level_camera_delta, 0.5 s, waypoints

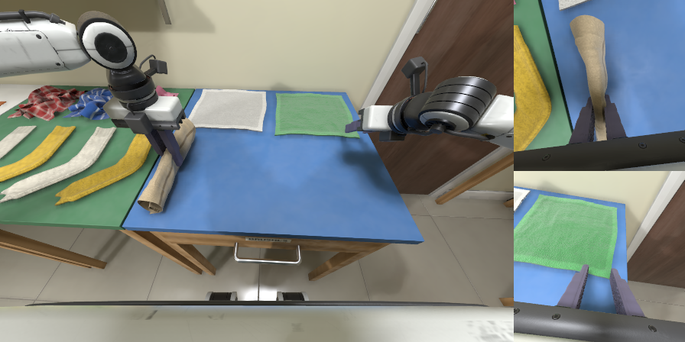R 297 325 417, 3 71 70, 100 0 -4, 41. L -218 342 307, 0 100 0, 100 0 -6, 16. Base. Head 0 52. Camera 1177, 0 78 62, 100 0 0

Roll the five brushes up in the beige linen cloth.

R500500500 L545477498499500500496 B500500500 E501500
